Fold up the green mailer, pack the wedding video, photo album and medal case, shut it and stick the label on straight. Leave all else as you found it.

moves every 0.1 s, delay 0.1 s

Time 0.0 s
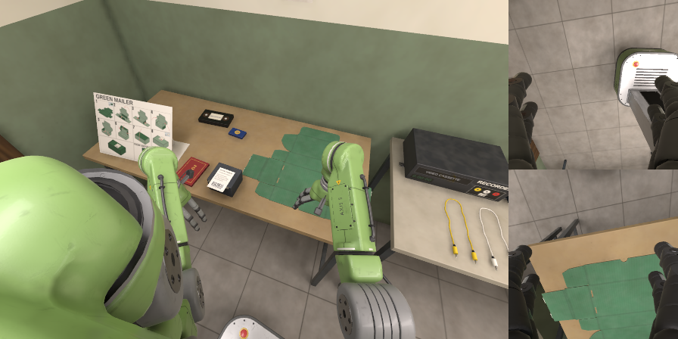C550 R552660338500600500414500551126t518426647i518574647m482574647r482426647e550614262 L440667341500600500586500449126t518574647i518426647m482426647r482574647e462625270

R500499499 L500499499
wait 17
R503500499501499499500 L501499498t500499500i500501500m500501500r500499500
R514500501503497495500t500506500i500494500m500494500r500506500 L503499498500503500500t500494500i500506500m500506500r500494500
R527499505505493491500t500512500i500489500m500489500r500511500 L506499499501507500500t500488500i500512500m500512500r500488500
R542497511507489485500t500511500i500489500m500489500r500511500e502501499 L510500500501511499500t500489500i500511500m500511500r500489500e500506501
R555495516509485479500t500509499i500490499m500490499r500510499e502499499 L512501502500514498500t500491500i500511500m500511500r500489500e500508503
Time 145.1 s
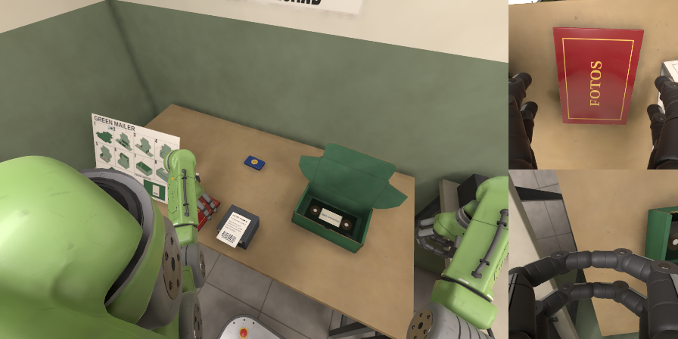C550 R625657309500600500418500558000t518494627i518504627m482505627r482494627e577613251 L443691362500600500413500550126t518574647i518426646m482426647r482574647e459634287

Rt500504498i500492495m500492495r500508495 L500509502t500493502i500510503m500510503r500491503
Rt500499500i500498499m500498498r500502499 L500515503500501500500t500498501i500503501m500502501r500498501
Rt500495502i500504502m500504502r500497502 L500518502t500496501i500506502m500506502r500494502
Rr500496502 L500518501t500503498i500495498m500496498r500504498
Rt500498501m500502501 L500515500m500496498
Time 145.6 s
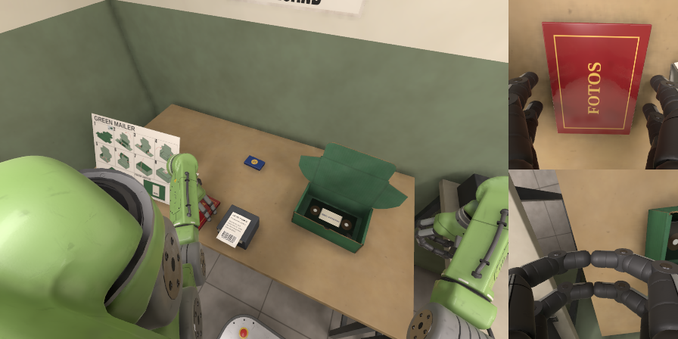C550 R625657309500600500418500558000t518490629i518506628m482508628r482493628e577613251 L443698364500600499414501551120t518569648i518433649m482432649r482568649e459635288

Rt500507496i500491494m500490494r500509494 L500510499
Rt500514490i500481485m500480485r500520485
Rt500517489i500477482m500477482r500523482
Rt500511494i500484489m500483488r500517488
Rt500506497i500489493m500488493r500512493
Rt500502499i500494497m500494497r500506497 Lt500493501i500505500m500505500r500495500
Rt500497501i500501500m500500501r500500501 Lt500487501i500511500m500511500r500489500
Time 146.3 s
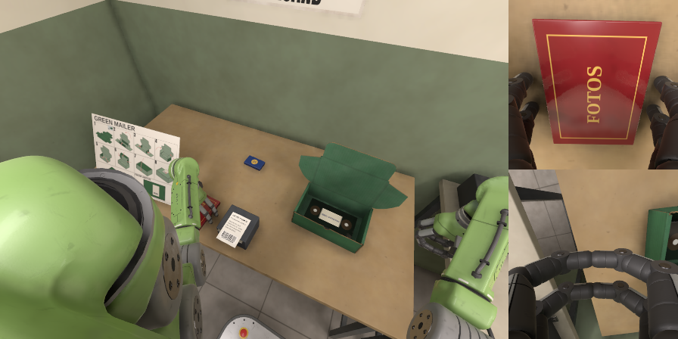C550 R625657309500600500418500558000t518494627i518505627m482505627r482494627e577613251 L444702364500600500414500551126t518573646i518428647m482428647r482573647e459636289

Rt500496502i500504502m500503502r500497502 Lt500488500i500511500m500511500r500489500
Rt500497501m500503501 Lt500492499i500511499m500511499r500490499
Rt500502499i500497499m500497498r500503498 Lt500506500i500502500m500502500r500498500
Rt500510494i500485490m500486490r500514490 L500499499t500499502i500509502m500509502r500492502
Rt500517488i500477481m500477481r500523481 Lt500490503i500518503m500518503r500481503
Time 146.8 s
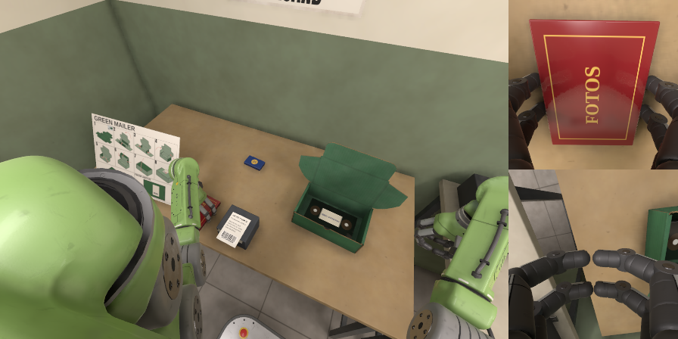C550 R625657309500600500418500558001t518490629i518507629m482507629r482492628e577613251 L444702364500600500414500551108t518563646i518439646m482439646r482562646e459636288

Rt500513491i500481485m500480484r500520485 Lt500484502i500526502m500526502r500473502
Rt500508494i500486490m500485490r500514490 Lr500472502
Rt500504498i500492495m500491495r500509495 Lt500486502
Rt500499500i500498499m500497499r500503499
Rt500496502i500504502m500503502r500497502
Rt500496502
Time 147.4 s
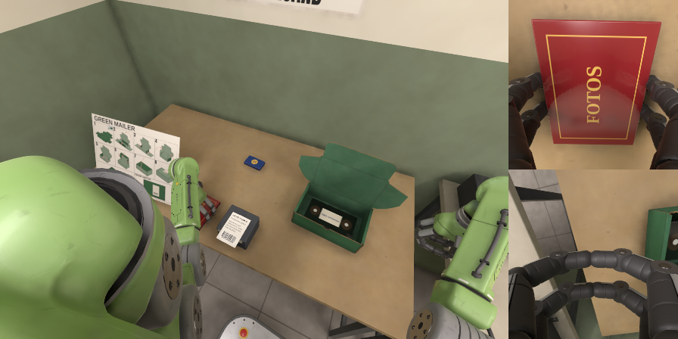C550 R625657309500600500418500558000t518492628i518505628m482506628r482494627e577613251 L444702364500600500414500551104t518562648i518441647m482441647r482562647e459636288

Rt500498501
Rt500506496i500491494m500490494r500509494
Rt500514491i500481486m500480485r500520486 L500495499
Rt500516489i500478482m500477481r500523482 L500487499
Rt500510493i500484488m500483487r500517487 L500479499
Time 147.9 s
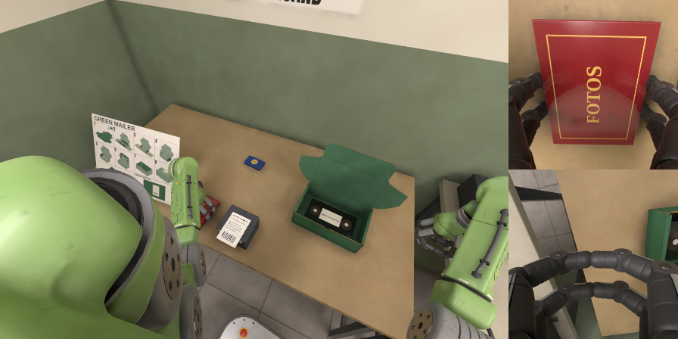C550 R625657309500600500418500558000t518494627i518504627m482505627r482494627e577613251 L444700364500600500414500551104t518562648i518441647m482441647r482562647e459636288

Rt500506497i500489493m500488492r500512493 L500471499
Rt500502499i500495497m500494496r500506497 L500466499
Rt500497501i500501501m500499500r500500501 L501465499
Rt500495502i500504502m500503502r500497502 L507470499500503500500
Rm500502501 L516479497500506500500
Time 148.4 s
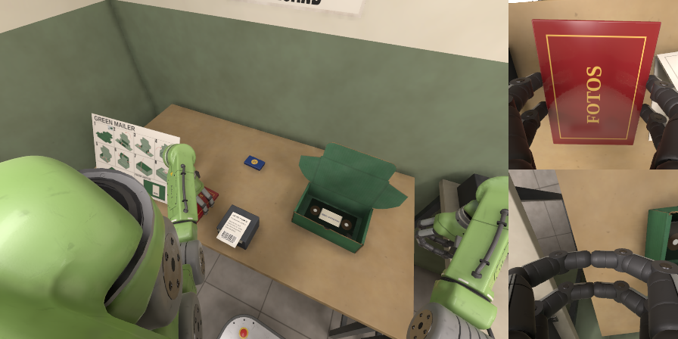C550 R625657309500600500418500558000t518491628i518505628m482506628r482494628e577613251 L444684364500600500414500551104t518562648i518441647m482441647r482562647e459632288

Rt500502500i500498499m500497498r500503498 L526487496500509500500
Rt500511494i500486491m500485490r500514490 L535493495500512500500
Rt500517488i500477482m500478481r500522481 L543496494500515500500e510502496
Rt500513491i500481486m500480484r500520484 L548496493500517499500e510502496
Rt500508495i500486490m500486490r500514490 L550496492499518499500e510500498
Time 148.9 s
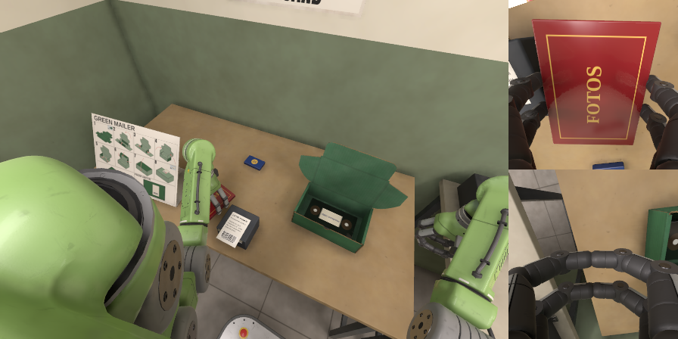C550 R625657309500600500418500558000t518494627i518504627m482505627r482494627e577613251 L462679362499600501427499569104t518562648i518441647m482441647r482562647e462630286

Rt500504498i500492495m500492495r500509495 L551496493499519499500e511499500
Rt500499500i500498499m500498499r500503499 L551496493500518499500e511499501
Rt500496502i500504502m500503502r500497502 L551496493500518499500e512498503
Rm500503502r500496502 L551496493500518499500e513498505
Rt500498501m500502501r500497501 L551496493500518499500e514498507
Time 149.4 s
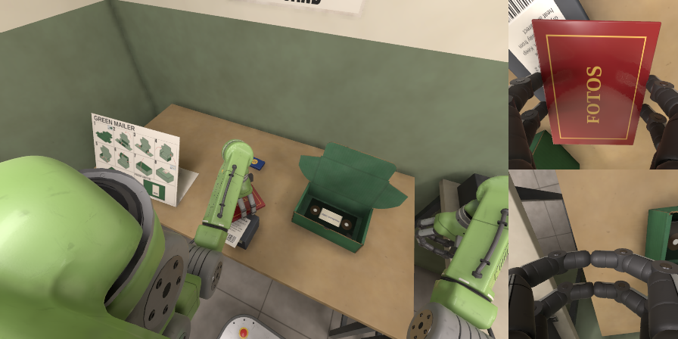C550 R625657309500600500418500558000t518491629i518506628m482507628r482493628e577613251 L490677358500600500456500590104t518562648i518441647m482441647r482562647e468630285

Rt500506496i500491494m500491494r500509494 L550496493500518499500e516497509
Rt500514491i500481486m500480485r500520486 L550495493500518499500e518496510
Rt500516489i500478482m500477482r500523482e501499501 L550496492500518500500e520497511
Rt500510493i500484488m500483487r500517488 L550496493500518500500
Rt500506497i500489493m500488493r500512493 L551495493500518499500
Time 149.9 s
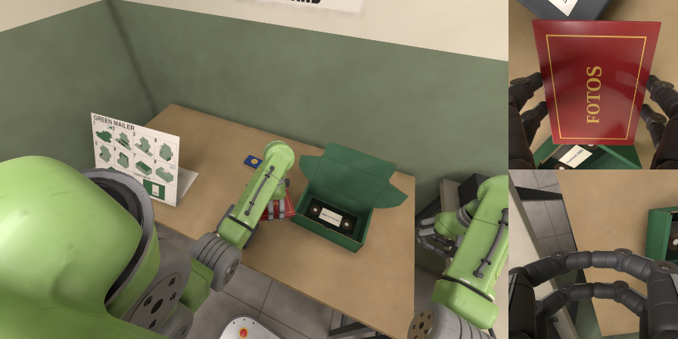C550 R625656309500600500418500558000t518494627i518505627m482505627r482494627e577613251 L518675354499600500489500599104t518562648i518441647m482441647r482562647e477628289

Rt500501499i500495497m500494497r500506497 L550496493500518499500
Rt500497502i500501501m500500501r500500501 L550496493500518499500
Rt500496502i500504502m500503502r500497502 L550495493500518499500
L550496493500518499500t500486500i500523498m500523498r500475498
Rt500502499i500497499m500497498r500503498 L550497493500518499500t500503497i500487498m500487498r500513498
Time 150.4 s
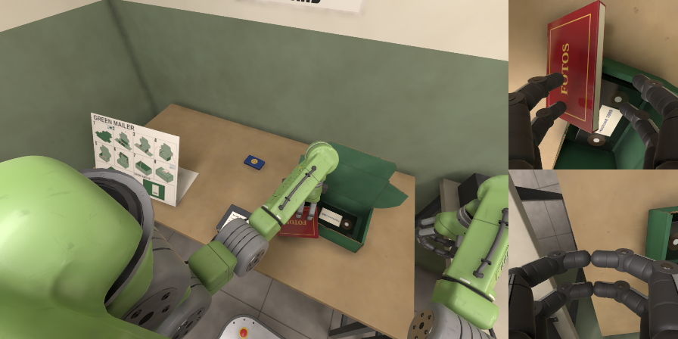C550 R624656309500600500418500558000t518490629i518507628m482507629r482492628e577613251 L547673350499600500523500597070t518549650i518463649m482463649r482537649e492624296

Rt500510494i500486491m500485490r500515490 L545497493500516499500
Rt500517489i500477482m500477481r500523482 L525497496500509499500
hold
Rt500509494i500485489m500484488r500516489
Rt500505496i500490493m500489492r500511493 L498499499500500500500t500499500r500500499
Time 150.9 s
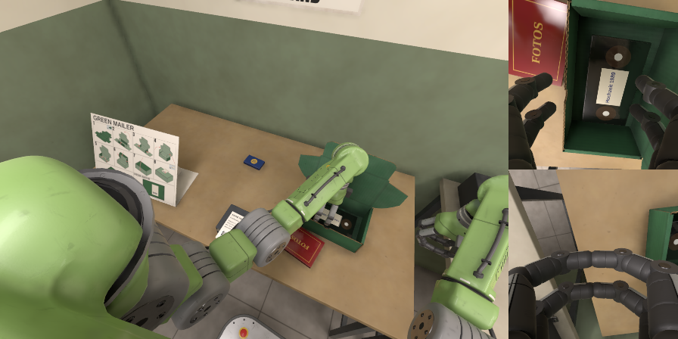C550 R624656309500600500418500558000t518494627i518505627m482505627r482494627e576613251 L561673348499600500541501591089t518553647i518448647m482448647r482552647e503619299

Rt500500499i500496497m500495497r500505497 L495500495500501500500t500505500i500495500m500494500r500505500
Rt500496502i500503501m500501501r500499501 L489501490500503500500t500511500i500489500m500489500r500511500
Rt500496502i500504502m500503502r500497502 L481502482500505500500t500514500i500485500m500485500r500515500
Ri500504502m500503501 L475501475500507499500t500514501i500483500m500484500r500516500
Rt500504498i500495497m500495496r500505497 L469502469500509500500t500509500
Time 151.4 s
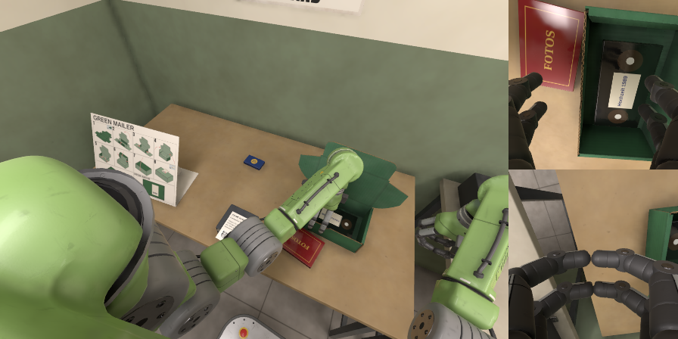C550 R624656309500600500418500558001t518490629i518507628m482507629r482492629e576613251 L556673342499600500546500589115t518566647i518434647m482434647r482566647e499622295

Rt500512492i500484488m500484487r500516488 L465504465500510500500t500506500
Rt500517488i500477481m500477481r500523481 L466507466500509500500t500503499m500499500r500501500
Rt500512492i500482487m500482486r500518486 L470511470499508500500
Rt500507496i500487492m500487492r500513492 L478521478499505501500
Rt500503498i500493496m500493496r500507496 L486531485499503501500
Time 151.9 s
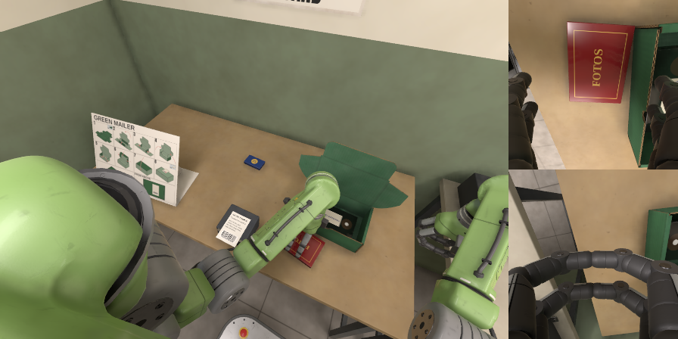C550 R625656309500600500418500558000t518494627i518505627m482505626r482494627e577613251 L540677326501600500560499580126t518574647i518426647m482426647r482574647e482630280

Rt500499501i500499500m500499500r500501500 L492535490
Rt500496502i500504502m500503502r500496502 L494533494
Rt500496502m500503502 L496526496
Rt500498500i500502500m500501500r500499500 L498518497
Rt500508495i500489493m500489493r500512493 L499514498
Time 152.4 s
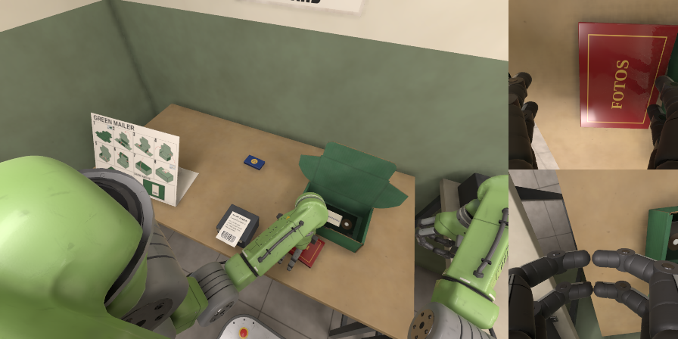C550 R625656309500600500418500558002t518490629i518508629m482508628r482491629e577613251 L536694322500600500561501579126t518574647i518426647m482426647r482574647e476636275

Rt500515489i500479484m500479484r500522484 L498512499
Rt500515490i500479484m500479484r500522483 L498508498
Rt500509494i500485489m500484489r500516488 L497503496
Rt500505497i500490494m500489494r500510493 L494501493
Rt500501500i500496498m500495498r500505498 L492501491
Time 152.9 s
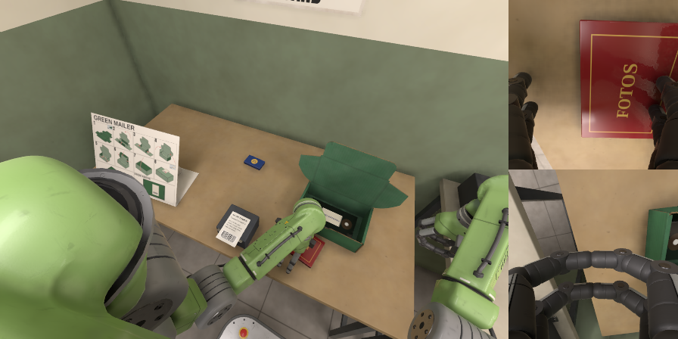C550 R625656309500600500418500558000t518494627i518504627m482505626r482494627e577613251 L536698321500600500561500579126t518575646i518426647m482426647r482575646e474638274

Rt500497502i500502502m500501502r500499501 L492501490t500498501
Rt500496502i500504502m500503502r500497502 L492501490
L493500491r500497501
Rt500504498i500495497m500495497r500505497 L494500493t500497501
Rt500512492i500484488m500484488r500516488 L496498495r500497501
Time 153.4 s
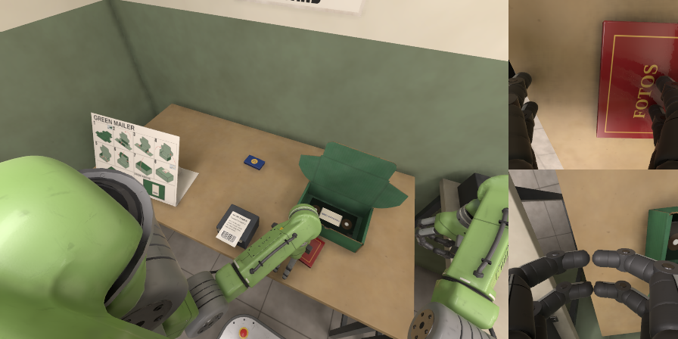C550 R625656309500600500418500558002t518490629i518507629m482508629r482492629e577613251 L532698317500600500561499579126t518575646i518426647m482426647r482575646e470638271

Rt500517488i500477481m500477481r500523480 L498495498
Rt500512492i500482487m500482486r500518486 L501491502
Rt500507495i500487491m500488491r500513491 L503488505t500501500r500501500
Rt500503498i500493496m500493496r500507496 L507490509
Rt500499501i500499500m500499500r500501500 L510493513
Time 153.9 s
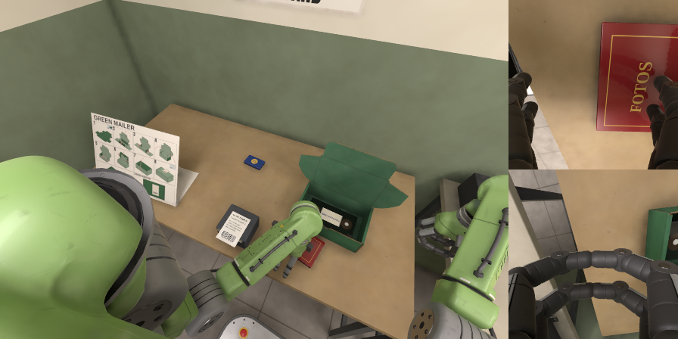C550 R625656309500600500418500558000t518494627i518504627m482505627r482494627e577613251 L533694318500600500561500579126t518573647i518426647m482426647r482574647e471637271

Rt500496502i500504502m500504502r500497502 L510495514
Rr500497502 L508497511
Ri500502500m500501500r500499500 L505499506
Rt500508495i500489493m500489493r500511492
Rt500515490i500479485m500479485r500521484
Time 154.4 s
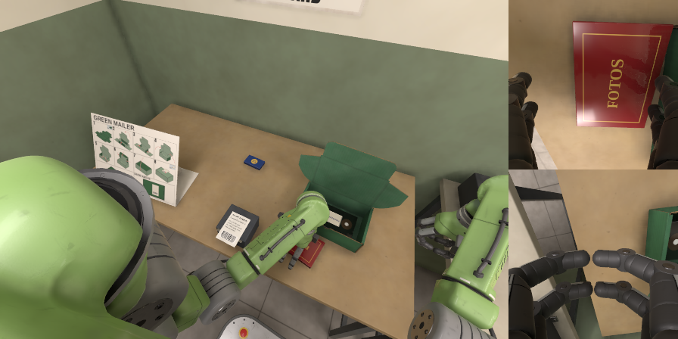C550 R624656309500600500418500558001t518490629i518507628m482508628r482492628e577613251 L537693323500600499561501579126t518574647i518426647m482426647r482574647e476636276

Rt500515489i500479483m500479483r500521483
Rt500509494i500485489m500484489r500516489
Rt500505497i500490494m500490494r500511494
Rt500501499i500496498m500495498r500505498 L499500500
Rt500497502i500503502m500502502r500499502 L498500500
Rt500496502i500504502m500503502r500497502
hold
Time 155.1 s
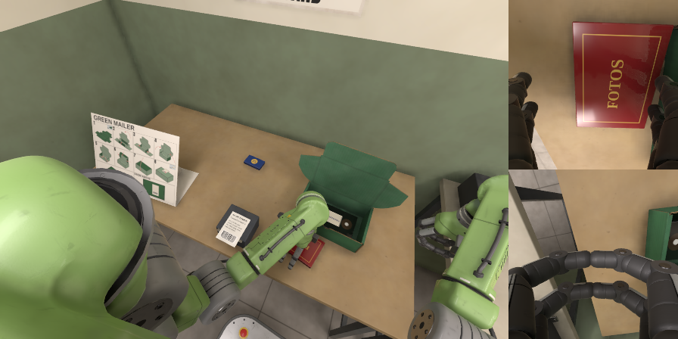C550 R625656309500600500418500558000t518492628i518505627m482506627r482494628e577613251 L537693323500600500561500579126t518574647i518426647m482426647r482574647e476636276

Rt500504498i500495497m500495497r500505496
Rt500512493i500484489m500484489r500516488
Rt500517488i500477481m500477481r500523481 L501500499
Rt500512492i500482487m500481486r500519486 L507502498
Rt500507495i500487491m500486490r500514490 L513504497
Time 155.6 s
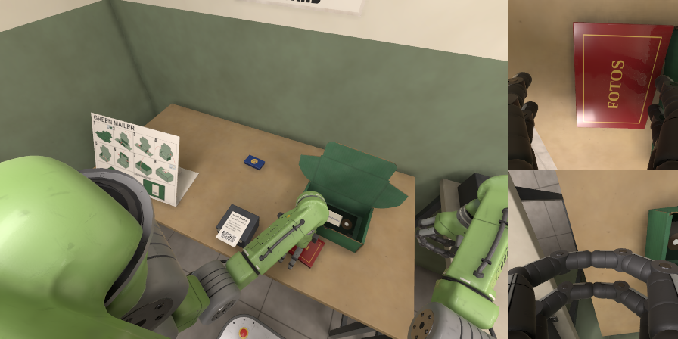C550 R625656309500600500418500558000t518494627i518505627m482506627r482493627e577613251 L537693323500600500561500579126t518574647i518426647m482426647r482574647e477636276

Rt500503498i500493496m500493496r500507496 L517505497
Rt500499501i500499500m500499500r500502500 L517507497
Rt500496502i500504502m500503502r500497502 L511508497501500499500
L504509498
Ri500502500m500501500r500499500 L501509500
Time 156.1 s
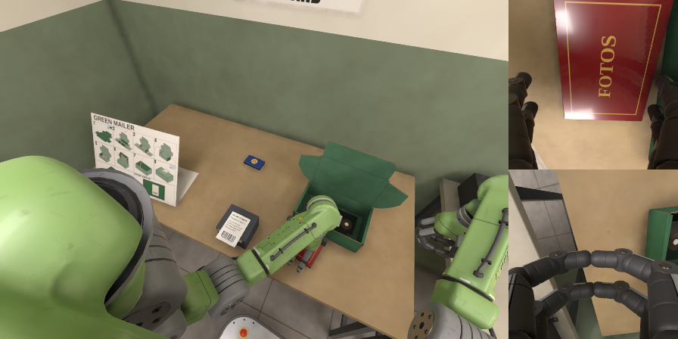C550 R624656309500600500418500558000t518491629i518506628m482507628r482493628e577613251 L545697322500600500561500579126t518574647i518426647m482426647r482574647e481636278

Rt500507495i500489492m500489492r500511492 L499508500
Rt500515490i500479484m500479484r500521484 L497505498
Rt500515489i500479484m500478483r500521483 L497503496
Rt500510494i500485490m500484489r500516490 L495501494
Rt500505497i500490494m500489494r500510494 L493500492t500499500
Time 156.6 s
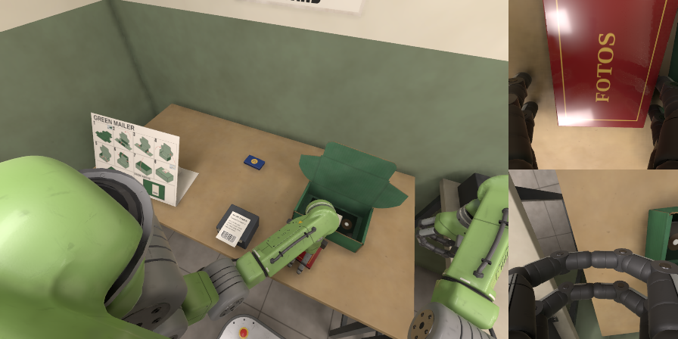C550 R625656309500600500418500558000t518494627i518504627m482505627r482494626e577613251 L545701321500600501561499579126t518574647i518426647m482426647r482574647e481637278

Rt500501500i500496498m500495498r500505498 L493500491
Rt500497502i500502501m500501501r500499501 L493500491t500499500
Rt500496502i500504502m500503502r500497502 L493499492
L494499494
Rt500504498i500495497m500495496r500505497 L496499500t500499500
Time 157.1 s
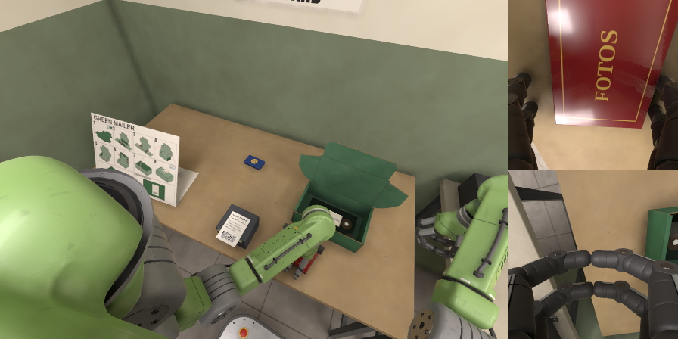C550 R625656309500600500418500558000t518491629i518506628m482507628r482493628e577613251 L542701317500600501561499579126t518574646i518426647m482426647r482574647e477638275

Rt500512492i500484488m500484487r500516488 L497499507
Rt500517488i500477481m500477481r500523481 L496499513
Rt500512492i500482487m500481486r500519486 L494499515t500501500
Rt500507496i500487492m500487492r500513492 L494499512
Rt500503498i500493496m500493496r500507496 L494499508
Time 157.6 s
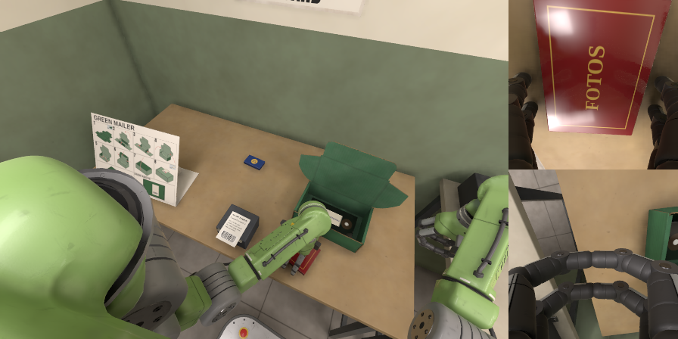C550 R625656309500600500418500558000t518494627i518505627m482505626r482494627e577613251 L540701321500600500561500579126t518574646i518426647m482426647r482574647e477638276

Rt500499501i500499500m500499500r500501500
Rt500496502i500504502m500503502r500497502 L498499501
Rt500496501m500503502
Rt500498500i500502500m500501500r500499500
Rt500508495i500489493m500489493r500511493 L499500499500501500500t500496500i500504500m500504500r500496500
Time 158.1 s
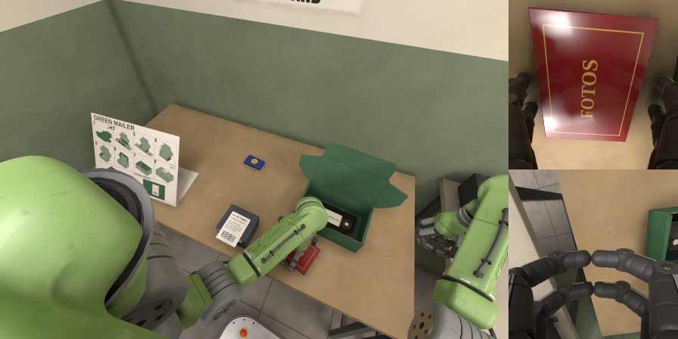C550 R625656309500600500418500558001t518490629i518507629m482508628r482492629e577613251 L538700324500600500561499579126t518574646i518426647m482426647r482574647e477638277

Rt500515490i500479484m500479484r500521484 L497501499500502500500t500490500i500510500m500509500r500490500
Rt500515490i500479484m500479483r500521483 L496502499500503500500t500488500i500511500m500511500r500489500
Rt500509494i500485489m500484489r500516489 L496502499500503500500t500490500i500510499m500510499r500489499
Rt500505497i500490494m500490494r500511493 L497501499500503500500t500493500i500510500r500489500
Rt500501500i500496498m500495498r500505498 Lt500498500i500503500m500501500r500498500
